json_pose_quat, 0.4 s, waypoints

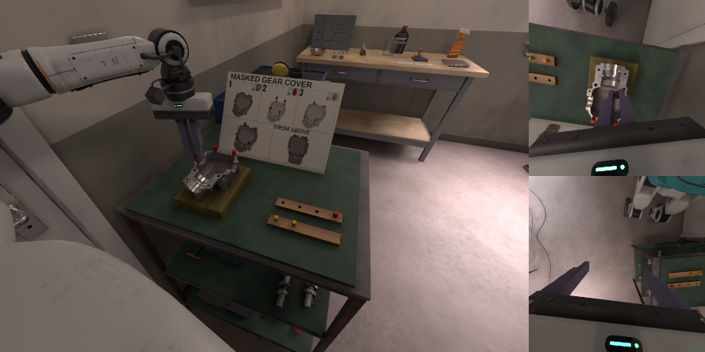R 400 -263 1172, 0 0 -100, 0 100 0, 128. L 432 471 1018, 0 -1 -100, -53 85 -1, 11. Base. Head 34 41. Camera 140 48 1358, 63 43 -65, 56 -83 0
{"right": {"position": [0.400, -0.263, 1.172], "rotation": [0.000, 0.000, -1.000, -0.002], "gripper": 0.128}, "left": {"position": [0.432, 0.471, 1.018], "rotation": [0.002, 0.276, -0.961, 0.005], "gripper": 0.011}, "base": [0.000, 0.000, 0.000], "head": [0.596, 0.711]}

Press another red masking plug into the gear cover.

{"right": {"position": [0.401, -0.263, 1.172], "rotation": [0.000, 0.000, -1.000, -0.001]}, "left": {"position": [0.425, 0.490, 1.001], "rotation": [0.001, 0.276, -0.961, 0.001], "gripper": 0.000}}
